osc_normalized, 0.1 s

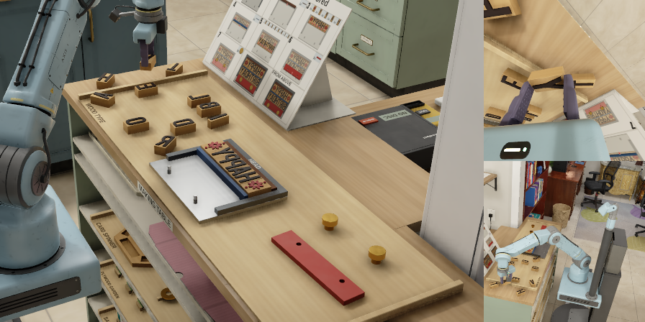R 517 417 68, 0 0 -100, 60 80 0, 50. Camera -199 -1320 860, 43 75 -51, 88 -48 3

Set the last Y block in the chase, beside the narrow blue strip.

[-0.032, -0.171, 0.041, 0.004, -0.004, -0.088, -0.12]
